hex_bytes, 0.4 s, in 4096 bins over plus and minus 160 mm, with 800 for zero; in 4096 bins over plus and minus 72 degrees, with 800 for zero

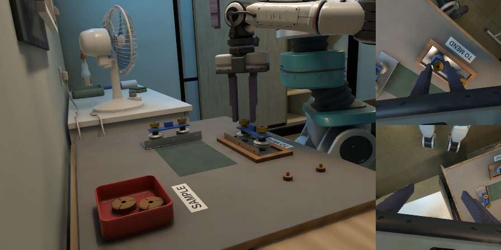R 111 -80 1179, 0 100 0, -16 0 -99, 128. L 135 187 786, 0 100 0, 91 0 -41, 35. Base. Camera 273, -2 24 97, 100 8 0

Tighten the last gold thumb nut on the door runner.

8008008008008008000008008008007FF7FF7F9FFF800800800
